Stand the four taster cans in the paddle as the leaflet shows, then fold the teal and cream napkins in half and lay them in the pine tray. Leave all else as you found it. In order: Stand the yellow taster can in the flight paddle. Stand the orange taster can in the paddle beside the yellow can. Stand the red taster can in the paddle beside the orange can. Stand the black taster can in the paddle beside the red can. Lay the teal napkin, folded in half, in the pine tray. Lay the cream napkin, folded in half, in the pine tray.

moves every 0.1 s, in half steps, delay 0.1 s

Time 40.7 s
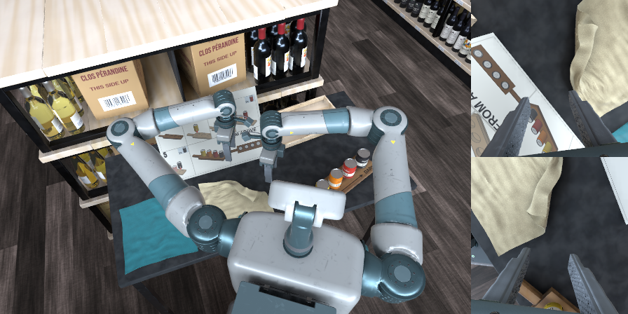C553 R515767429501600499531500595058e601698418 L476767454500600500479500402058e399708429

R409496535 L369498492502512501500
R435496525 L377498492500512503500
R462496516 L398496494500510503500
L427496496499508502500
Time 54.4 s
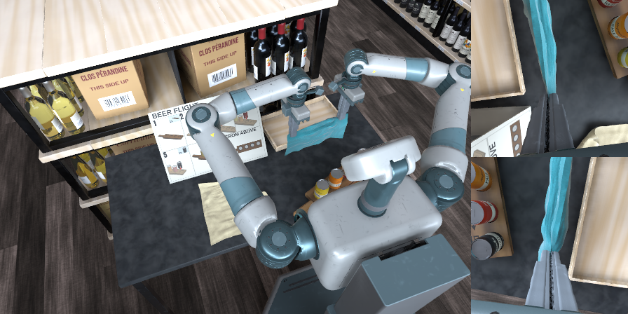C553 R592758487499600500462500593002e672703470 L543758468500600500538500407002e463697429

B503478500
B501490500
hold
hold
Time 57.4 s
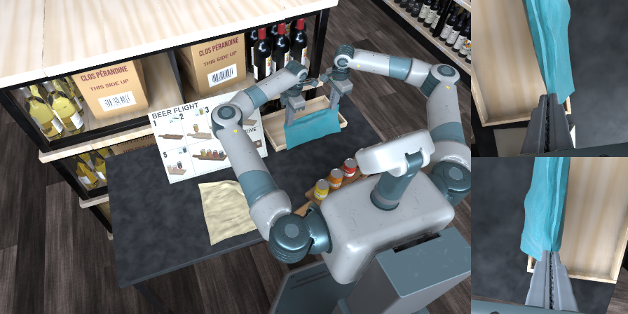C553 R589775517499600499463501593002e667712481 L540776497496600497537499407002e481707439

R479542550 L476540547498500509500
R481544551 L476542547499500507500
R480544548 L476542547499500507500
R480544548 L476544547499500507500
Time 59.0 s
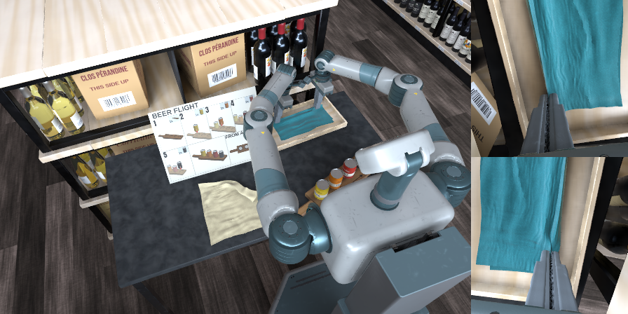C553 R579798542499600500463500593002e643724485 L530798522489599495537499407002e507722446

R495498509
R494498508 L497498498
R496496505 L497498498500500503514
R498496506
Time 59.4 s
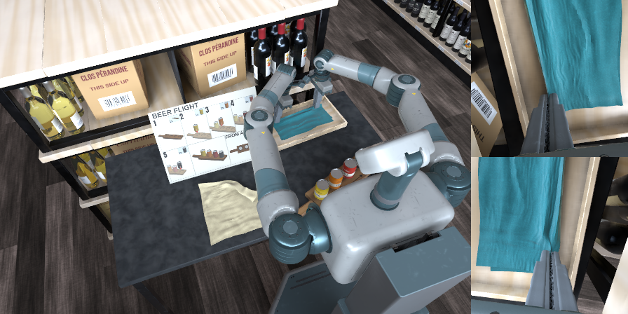C553 R578799544499600500463500593002e641724485 L530798523489599495537500407002e507722446

R495496509500500500514 L498496496
R494498508 L501484496
R495496503 L498470496
R497484498 L498446496
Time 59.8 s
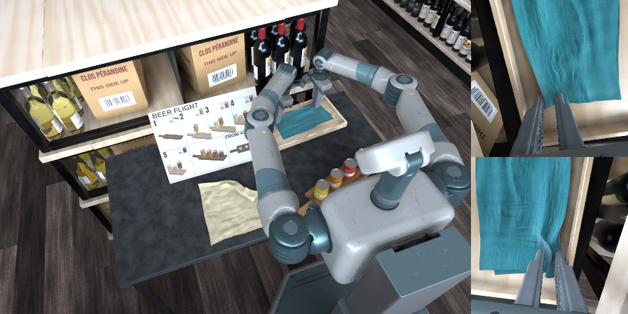C553 R578799546499600500463500593016e639724485 L529797523487599495537500407016e508722446

R500470497 L499426494
R500446497e492492501 L499402489e493444499
R499426494e493460502 L496388479500500497540e478434493
R496402489 L488386457500502497540
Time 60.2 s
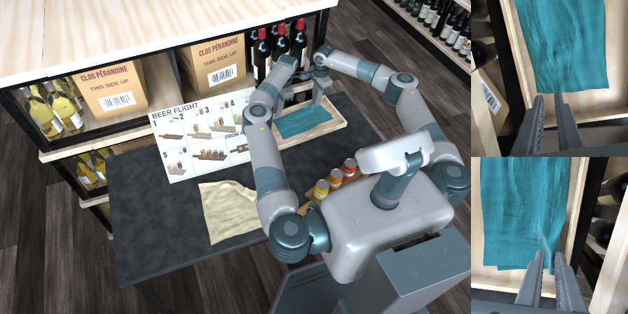C553 R578793546499600500463500593016e639723485 L529785523487599495537500407016e506716446

R490386480501502498540 L483398434500502497533
R476386456500502500540 L478426404500502497500
R463400433500502500537 L474452383501502496500e375468453
R452426409500502500500 L470478370
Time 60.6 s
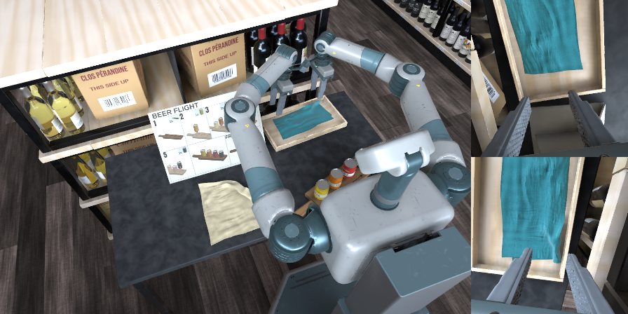C553 R575775541499600500464500593058e640712485 L527769511489599496536500407058e492704442

R443452394 L466490364501502496500
R436474384500502500500 L464498365498502496500
R434488380497504500500 L457500367498504496500
R434496377 L450502369498504496500
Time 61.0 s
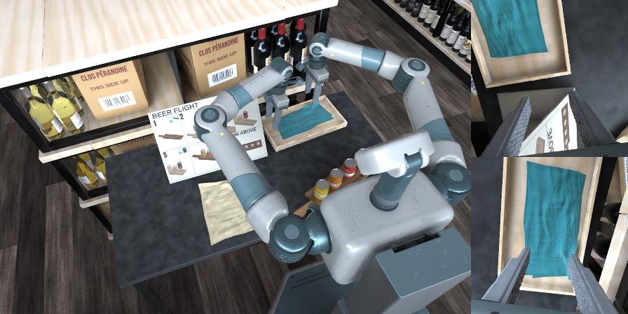C553 R566767524500600501465499594058e642707484 L521767489490600498534501406058e469701432

R435498378497504500500 L446502371499502494500
R434498377 L442500373499502494500e403506416
R433498379500502500500 L437500377498502496500e406502409
R433498379500502500500 L431500380498504496500
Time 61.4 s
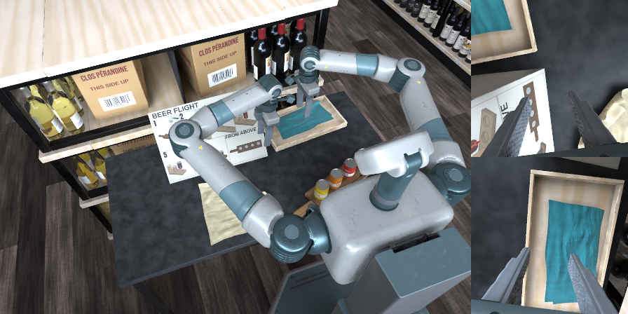C553 R554767503500600500467499594058e638707485 L511767468493600499533501405058e451702418

R435500378 L427502382498504496500
R437498379497504500500 L424502387498502496500
R437498379 L420502389498502496500
R436498381499504502500 L417502392498502496500
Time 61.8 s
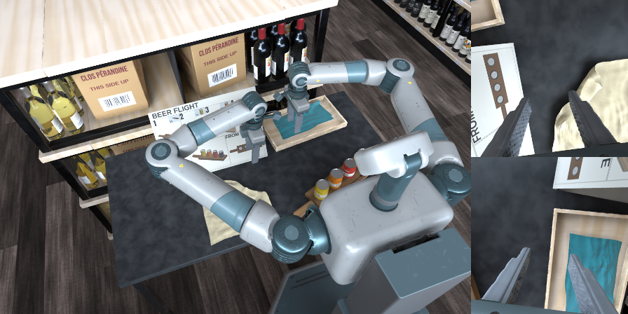C553 R542767483500600501469499595058e629706484 L498767448495600499531501405058e436703400

R434498380 L415500395499504494500
R435498378499502502500 L411500400e440512356
R437498379499502502500 L407500402500504497500
R437498379500504500500 L406498406500502497500
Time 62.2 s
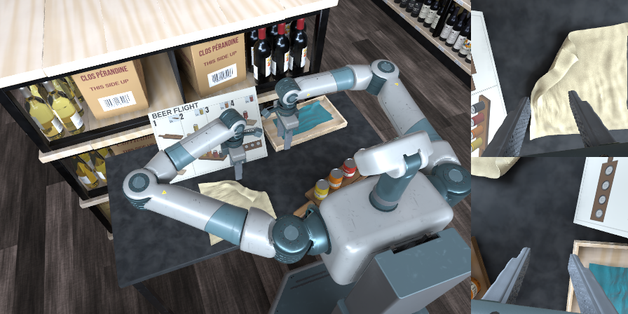C553 R531767462500600501470499595058e615705482 L483768430498600500529500404058e423706377

R439500381 L406498409500502497500
R436500381498504499500 L409498416500502497500
R437498382 L414500425
R441498388499502502500 L435498444500502500500
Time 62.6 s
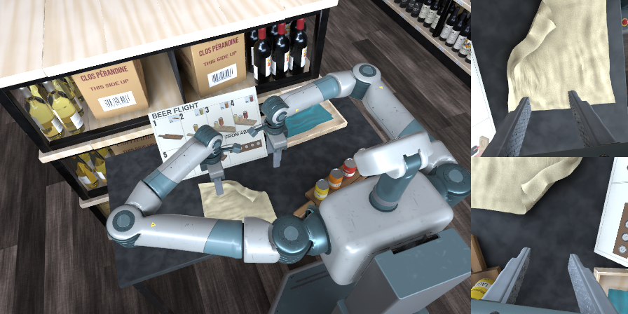C553 R519767442500600501472500596058e599704477 L466768415500600500528500404058e417709350

R448498398499502502500 L456498463500502500500
R462498422 L478498480
R475498447499502502500
R487498472
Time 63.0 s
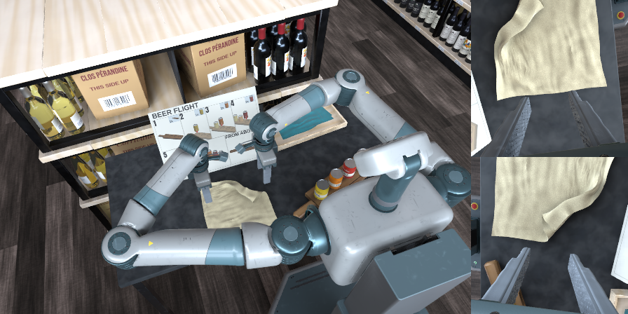C553 R510767426500600500473500596058e584703470 L458768409501600500526500404058e416712336

hold
hold
hold
R498510499500500500460
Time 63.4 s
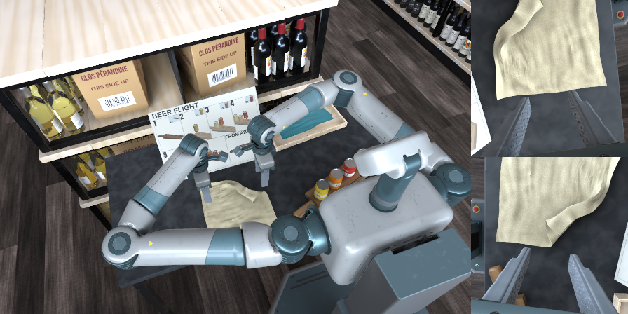C553 R509767423500600500474500596058e581703468 L458768409501600500526500404058e416712336

R493526499500500500460
R483554499500500500463
R473578502
R470602502
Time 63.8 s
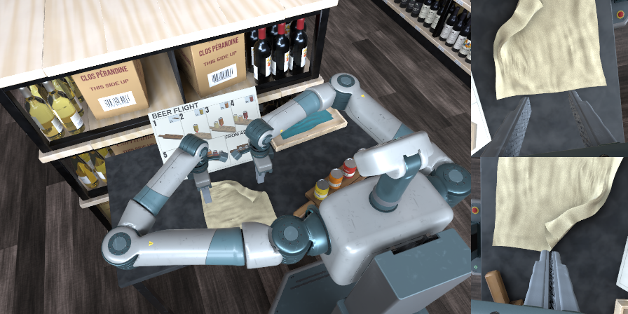C553 R506772423500600500474500596000e580705468 L458768409501600500527500404058e416712336

R470614502
R480612500
R489598501
R496574499
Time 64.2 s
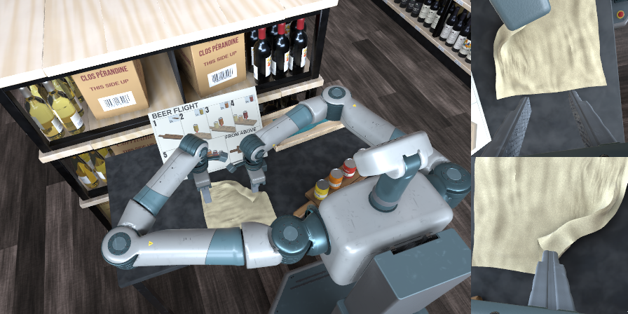C553 R501792424500600500474500597000e576717466 L458768409501600500527500404058e416712336

R500554500
R502534507
R504522518
R507510533
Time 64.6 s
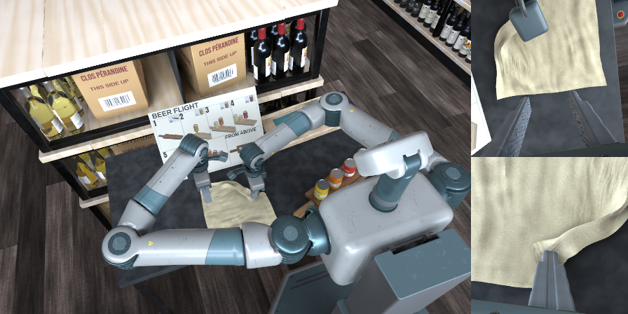C553 R501801425500600500474500596000e575724465 L458768409501600500526500404058e416712336

R507502546
R508502555
R508502557
R507500556
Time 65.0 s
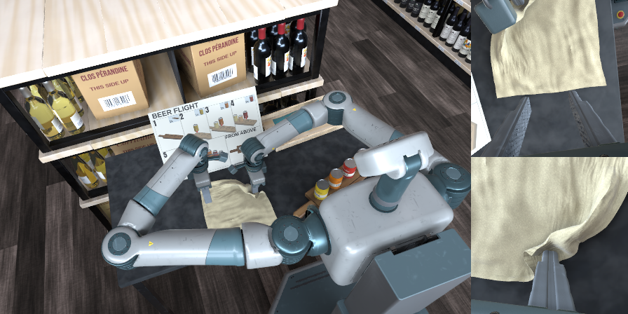C553 R502802432500600499474500596000e578724467 L458768409501600500527500404058e416712336

R508500557
R508500557
R508500557
R508500557
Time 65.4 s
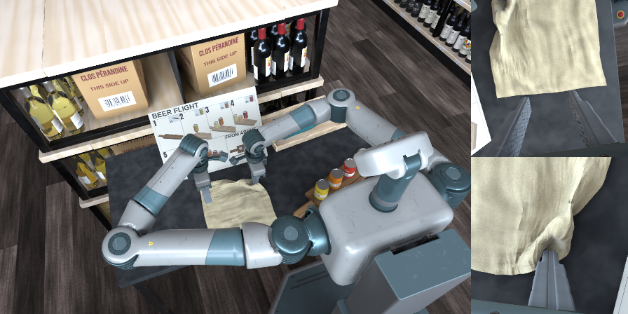C553 R503802441500600499473500596000e582724469 L458768409501600500527500404058e416712336

R508500557
R507500556
R508496552
R505484539
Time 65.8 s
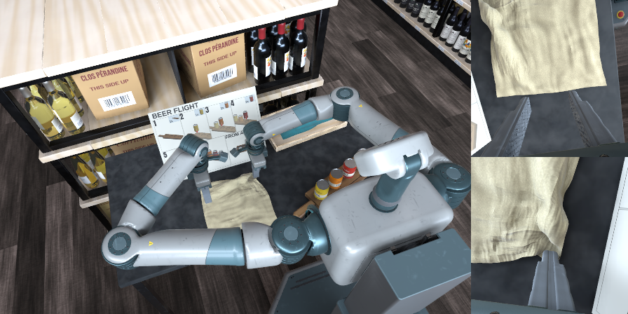C553 R503802451500600499473501596000e586724471 L458768409501600500527500404058e416712336

R506468522502500501540
R504444501502500501540
R506428482502500501540
R510420455500500500518
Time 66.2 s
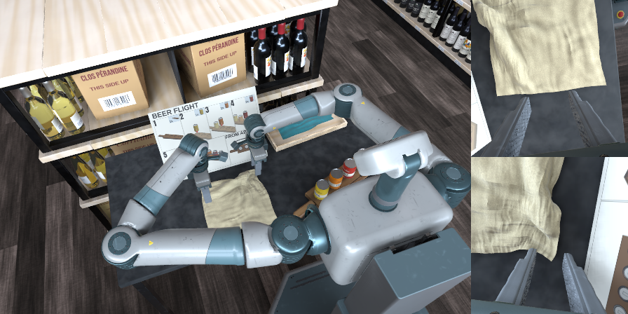C553 R504796455499600500474500596054e587721473 L458768409501600500527500404058e416712336

R516420428500498500500
R520424406
R523426393
R523432393498498499500
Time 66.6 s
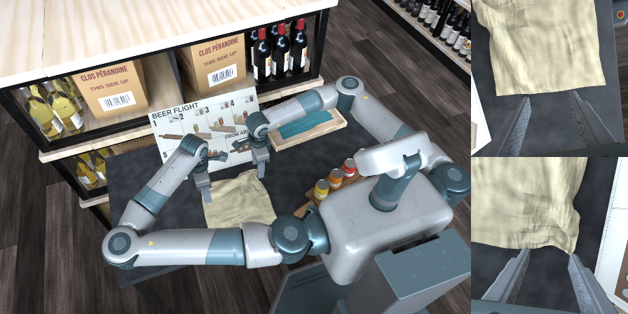C553 R506783442499600500473499596058e587713472 L458768409501600500527500404058e416712336

R522440403
R518454425
R512468449
R508482473
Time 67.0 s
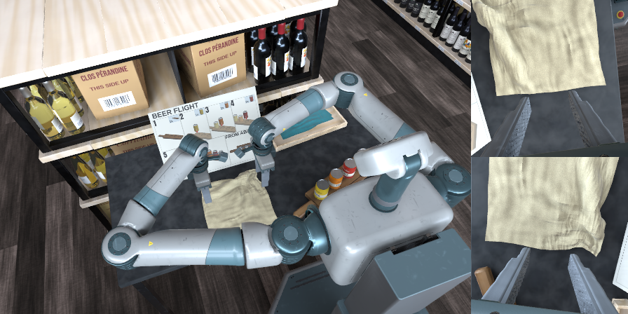C553 R509773427499600500472500596058e583706470 L458768409501600500527500404058e416712336

R506492489500500500500
hold
R502498497
hold
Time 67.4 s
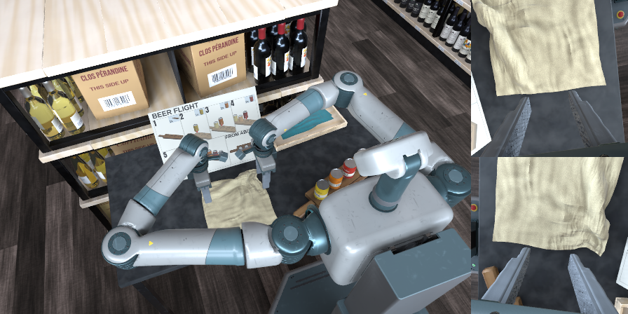C553 R509772425499600500472500596058e582705469 L458768409501600500527500404058e416712336

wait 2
R503506500500498500500 L504508498
R500516500 L504522498500502500500
R499538502500498500500 L504548498
R496558502500498500500 L503572500500504500500
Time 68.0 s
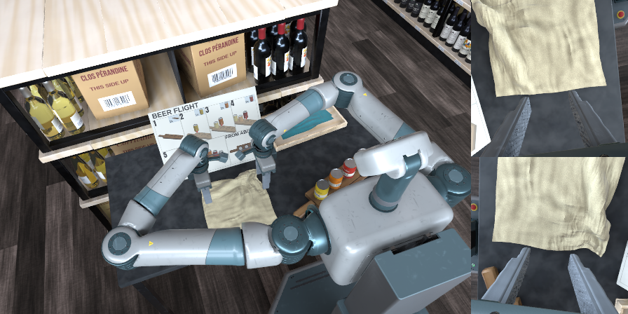C553 R509773425499600500471500596058e582705469 L458769409501600500526500404058e416712336

R496578502500496500500 L503594500500504500500
R496588502 L504604498500504500500e499522502
R497594500 L504604498e500520503
R498588499 L504594498
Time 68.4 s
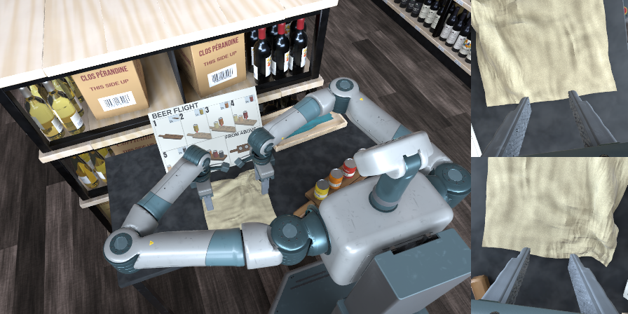C553 R508785425500600500470500595058e581713469 L458784409501600499524499403058e416716335

R501572498 L504576498
R501554498 L502554497
R503538500 L503536500
R504526498500500500491 L503524500502502501492
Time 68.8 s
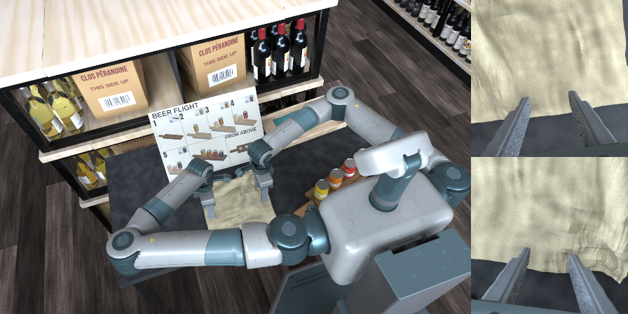C553 R508799425500600500470500595058e581721469 L458799409501600499524499403058e416719336

R503516500 L503516500
R501508498500500500493 L504508498500500500492
R501506498 L503506500
R503506500502500501490 L501508498500500500491
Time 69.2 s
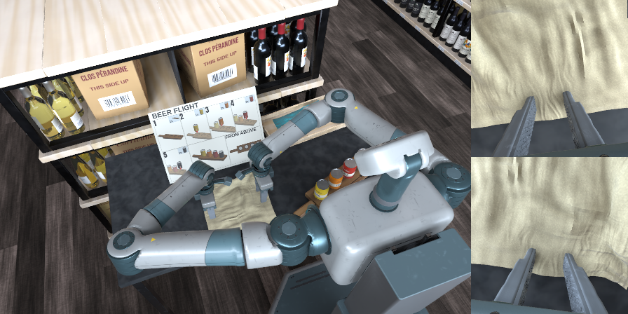C553 R508802425500600500469500595042e580723468 L458802409500600500523500403042e416720337

R503508500
R502508501502500501492 L501510498500500500492
R502508501500500500500 L501508498
R500508503500500500490 L502508501500500497490
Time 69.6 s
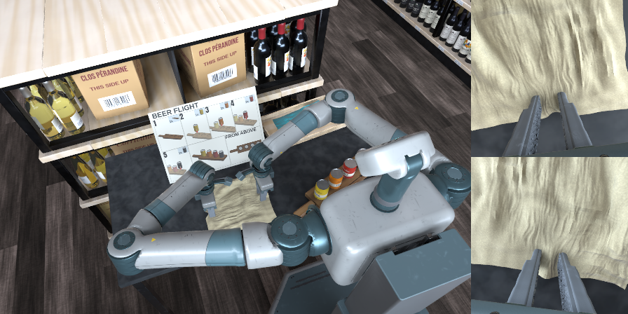C553 R508802425500600500469500595025e580723468 L458802409500600500523500403026e416720337

hold
R500508503502500501493 L501508498501500498493
hold
R502508501502500501495 L501508498500500500495
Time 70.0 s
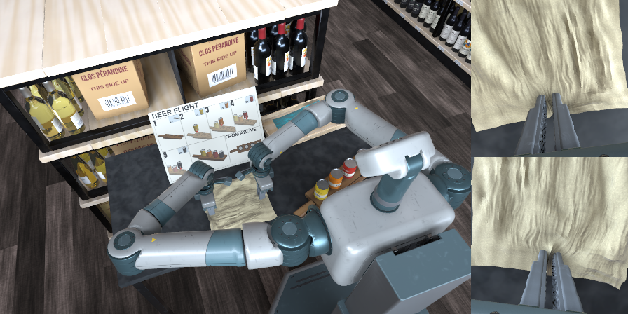C553 R508802425500600500469500595009e580723468 L458802409501600500523500403010e416720337

R502506501 L501506498498500499495
R502504501500500500500
L501504498
R502502501 L501502498
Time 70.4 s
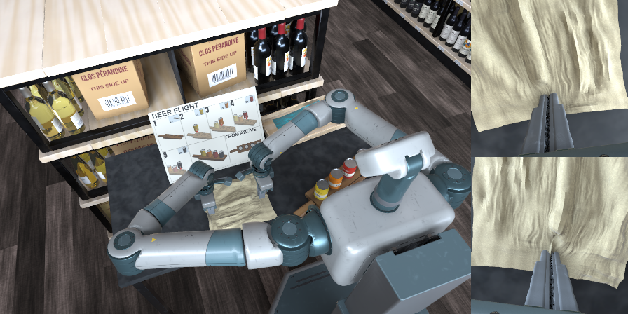C553 R508802425500600500469500595002e580723468 L458802409501600500523500403002e416720337

R502500501 L501500498
R503498502 L501498498
R503488502 L501488498
R503476502 L501474498
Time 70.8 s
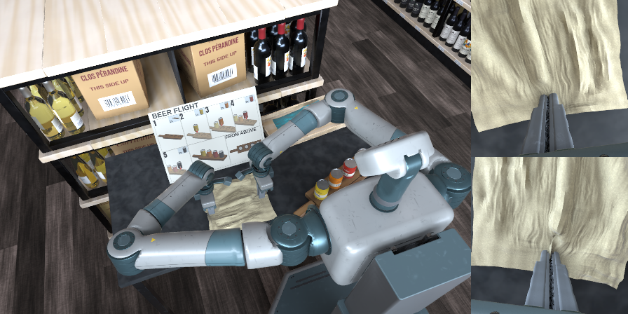C553 R508802425500600500469500595002e580723468 L458802409501600500523500403002e416720337

R503466500 L503464500
R504462498 L503462500
R502472497 L504472498
hold
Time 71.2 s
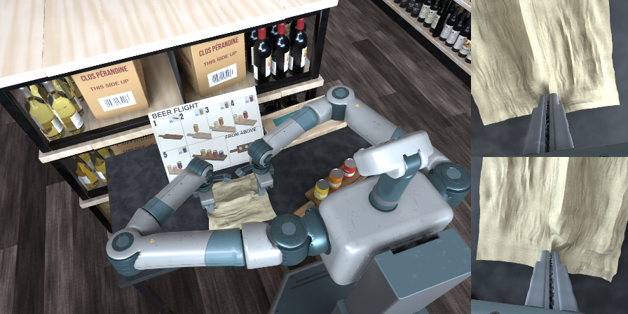C553 R508797425500600500469500595002e581720469 L458797409501600500523500403002e416719336

L501494498
R503498500
hold
hold
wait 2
